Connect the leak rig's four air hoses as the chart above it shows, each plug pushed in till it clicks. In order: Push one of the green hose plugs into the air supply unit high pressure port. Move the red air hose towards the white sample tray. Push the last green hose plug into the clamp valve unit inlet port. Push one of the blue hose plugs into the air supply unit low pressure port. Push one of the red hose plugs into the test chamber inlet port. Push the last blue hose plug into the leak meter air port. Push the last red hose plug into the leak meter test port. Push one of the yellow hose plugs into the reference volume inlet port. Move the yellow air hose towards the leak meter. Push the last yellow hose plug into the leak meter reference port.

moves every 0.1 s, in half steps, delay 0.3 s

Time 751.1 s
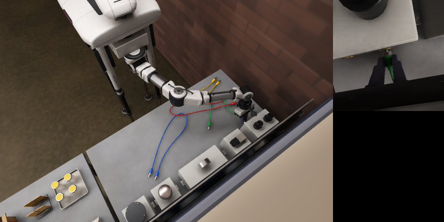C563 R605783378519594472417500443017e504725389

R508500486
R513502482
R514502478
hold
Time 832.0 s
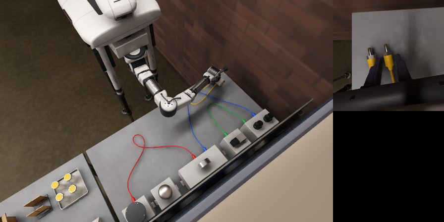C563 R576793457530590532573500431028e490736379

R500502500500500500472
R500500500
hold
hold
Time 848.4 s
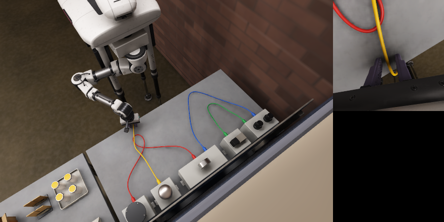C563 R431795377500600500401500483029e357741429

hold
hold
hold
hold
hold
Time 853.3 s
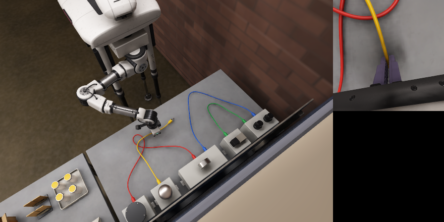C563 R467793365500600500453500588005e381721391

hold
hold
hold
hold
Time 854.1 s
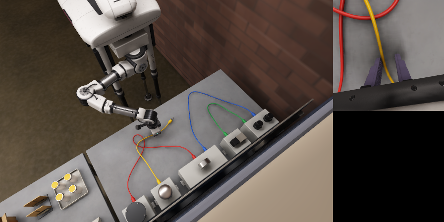C563 R467793365500600500453500588028e381721391

R500434500500498500500
R500414500499490502500e503458508
R504406502499478502500e507450508
R505418502498464504500
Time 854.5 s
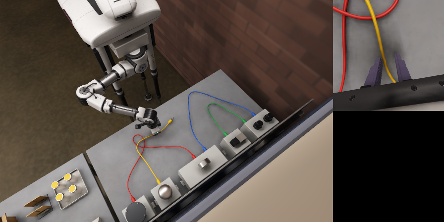C563 R467788365500600500453500588028e380718392

R507442503498452505500
R509470504496444505500
R511490505497442503500
R511500505497440503500
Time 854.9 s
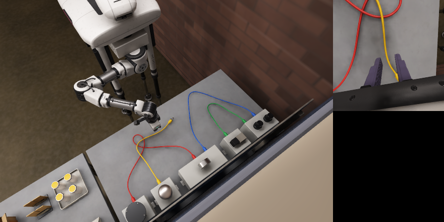C563 R467771365498600499437500578028e382710392

R511502505494440504500e505504494
R511502505494442504500
R511502505495442502500
R513504506496442500500
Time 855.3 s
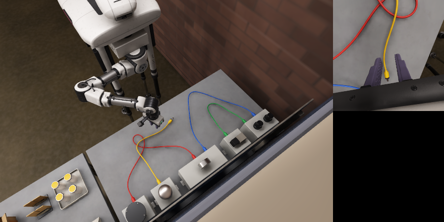C563 R469768366497600495411500546028e383712391

R513504506494442499500
R511502505494442499500e497512501
R511502505494442499500
R513502506494442499500
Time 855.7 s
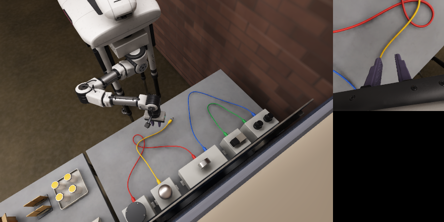C563 R472769367499600490400500506028e383715390

R513502506495442498500
R513502506495440498500
R513504506495440498500e492524503
R515504507495442496500e491520505
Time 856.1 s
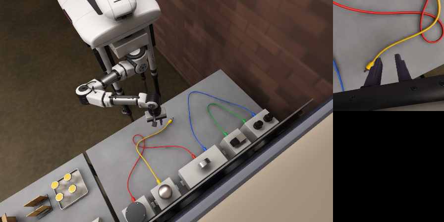C563 R474769368505599487406500465028e382719390

R515502507495442496500
R514502508496442494500
R514502508496442494500
R514502508496442494500
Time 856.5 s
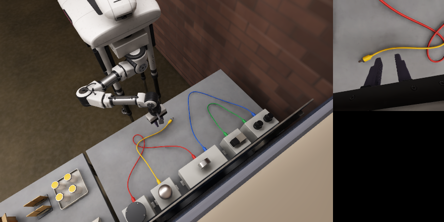C563 R477770369512598487425500434028e381723391

R513502510498442495500e497526501
R513502510498442495500e501524498
R513502510498440495500e502528496
R513502510499440493500e506530496
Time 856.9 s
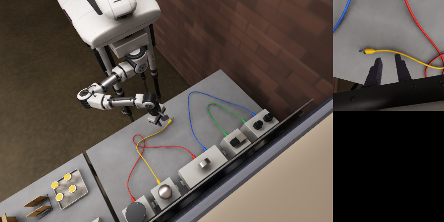C563 R480770371521597491463500407028e379731391

R511504509501442494500
R511502509501442494500
R512506512501442494500
R512506512501442494500
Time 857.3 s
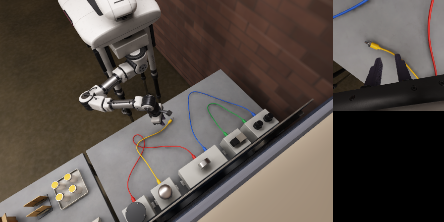C563 R482770373527596501504500400028e380736390

R513514515502442495500e521522483
R514526517502444495500
R518540519502454496500
R518546519502466496500
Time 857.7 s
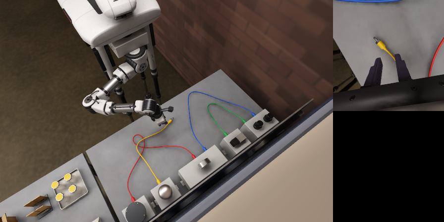C563 R484772376528595514543500410028e384742388

R513540515503482499500
R507526508500494500500
R503512503
hold
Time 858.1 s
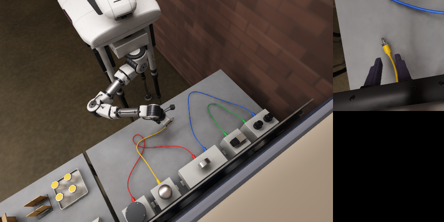C563 R488780380525594524568500427028e388749385

hold
R502506501500496500500
R503512503500490500500
R506524507500484500500
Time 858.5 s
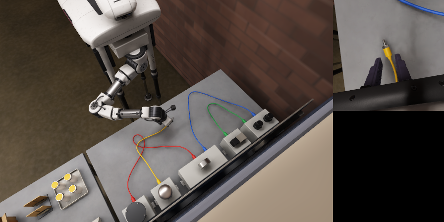C563 R488782380525594524569500427028e388749385

R507532510500480500500e511510494
R508540510500484500500e508512497
R508540510
R507534510
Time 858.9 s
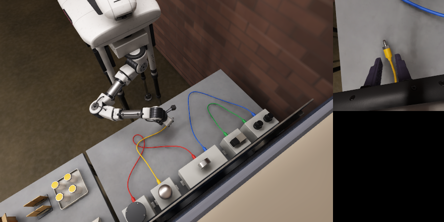C563 R489786381523594526574500433028e390751385

R506524507
R503514503
hold
hold
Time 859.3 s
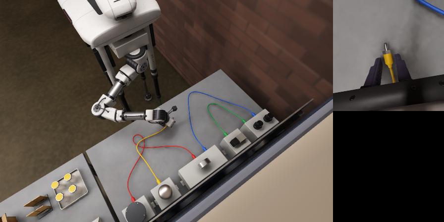C563 R491792383521594527578500437028e391754385

R500498500500500500472
hold
hold
hold
hold
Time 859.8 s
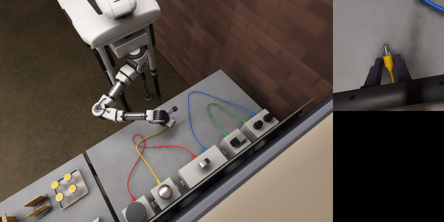C563 R491794384521594527578500437028e391755385

hold
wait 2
R499488497
R498472495
R496444489500502500500
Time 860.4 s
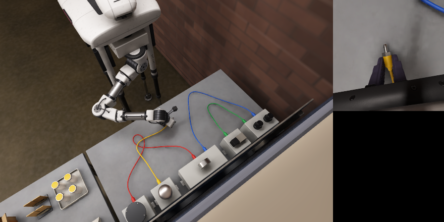C563 R491794384521594527578500437017e391755385

R495424482500508500500e498460490
R496420470500522500500e495450491
R502430457502536501500
R508452449502548501500
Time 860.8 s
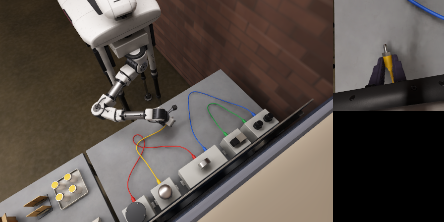C563 R490784381522594526576500435017e391750384

R512472444500556500500
R513486442498560499500
R513490442500562500500e496478500
R511492441500560500500
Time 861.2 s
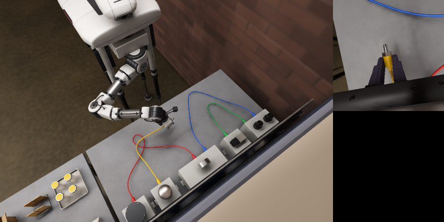C563 R492773372528594519553501415017e390743383

R511492441500560500500
R513494442500560500500
R511496443500560500500e508478493
R511500443497560501500e510476492
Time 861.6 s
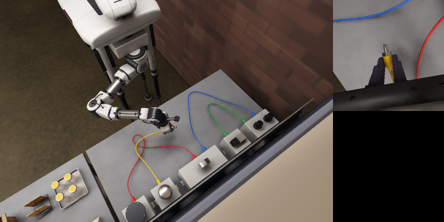C563 R494772361533594507518501402017e390740382

R509500442497560501500e513478486
R511504443500560500500e519480487
R509510442500560500500e520484485
R510510441500560500500e528486482
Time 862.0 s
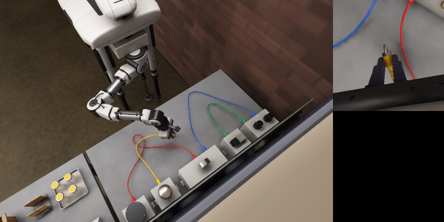C563 R497771348532594490470500404017e393735380

R510512441500560500500e533488480
R515522439500552500500e539494478
R520534437499542502500e544504476
R525540441499530502500e546508477
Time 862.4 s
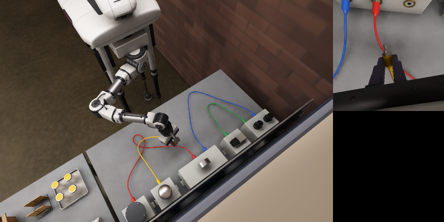C563 R499773336526594478434501425017e398732377

R526542448498520499500
R522534462
R516526474
R508512486500500500500
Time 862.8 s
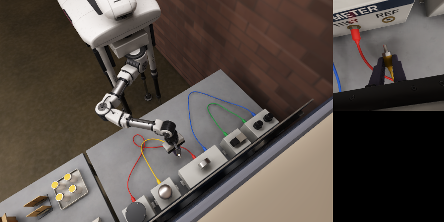C563 R504780324519594473418500443017e408733372

hold
R500500500
hold
hold
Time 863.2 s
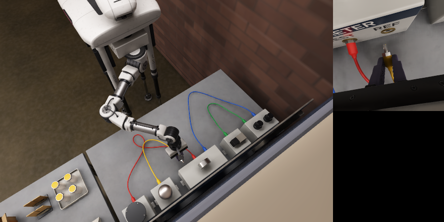C563 R506784321519594472417500444017e410735371

hold
R499500493
R499498482501500503500
R501498474
R502498472502502501500
R505500474502502501500
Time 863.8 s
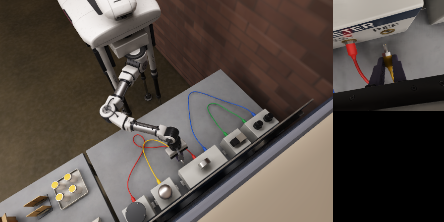C563 R506784319519594472417500444017e411735371

R509500480
R512500483
R508500486e513490495
R507500490
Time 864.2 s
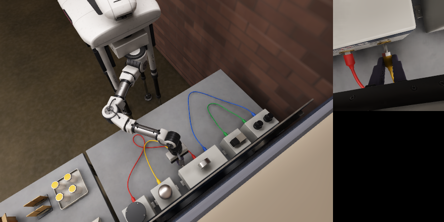C563 R506784314518595473417500444017e414735370

hold
hold
hold
R505500494
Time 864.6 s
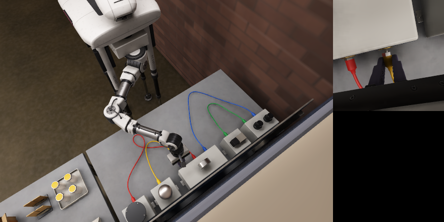C563 R508783312517595474417500444017e417734369

R508500486
R512500483
R514502480
R514502480
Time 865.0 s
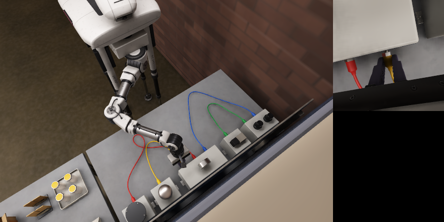C563 R508783312517595474417500444017e418734369

hold
R506502492
R502502495
R500500500
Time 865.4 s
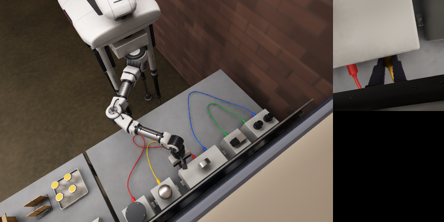C563 R509783311517595475417500444017e420734368

R499500502
R498500504
hold
hold
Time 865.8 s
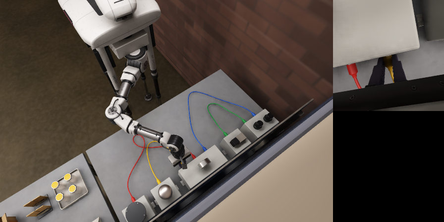C563 R509783311517595474417500444017e419734368

R498500504500500500512
hold
hold
hold
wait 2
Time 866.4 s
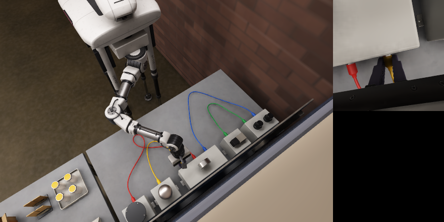C563 R509784311518595473417500444017e418735369

R500498500
R497488501
R495474506
R488450517
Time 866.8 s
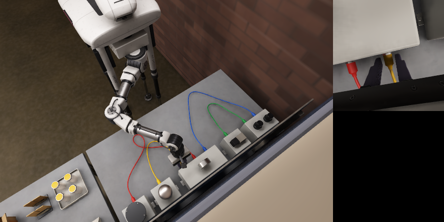C563 R509783311518595473417500444029e418734369

R483430527e476460509
R472418542
R463416556
R455422570
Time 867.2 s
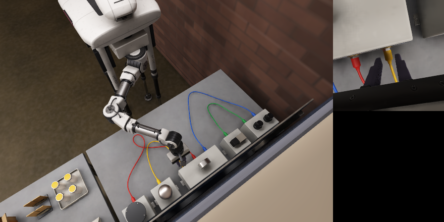C563 R507774314518595473417500444029e415730370

R450432576e440464530
R451442574
R457450566
R467466549
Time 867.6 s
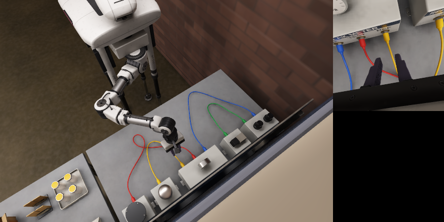C563 R498759327518594473417499444029e404722374

R480478530
R492490514
R498498505
hold
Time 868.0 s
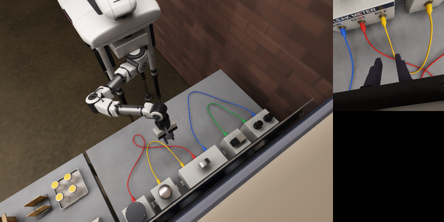C563 R491751337518594472417499444029e397719378

hold
hold
hold
hold
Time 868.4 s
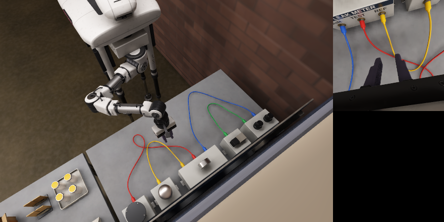C563 R490750338518595473417500444029e396719379

hold
hold
hold
hold
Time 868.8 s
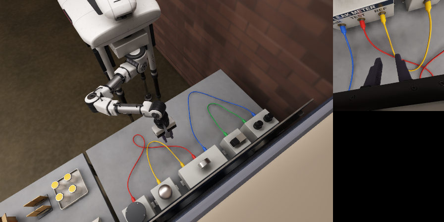C563 R490750338518595473417500444029e396719379

done
